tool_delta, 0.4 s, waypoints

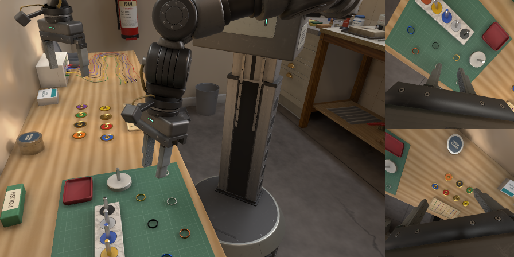R -327 245 741, 0 100 0, -88 0 48, 110. L -71 359 468, -15 98 -13, -68 -1 73, 38. Camera 1302, 1 50 87, 100 -2 0

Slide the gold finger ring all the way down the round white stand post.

R500500500 L516524562499507510500
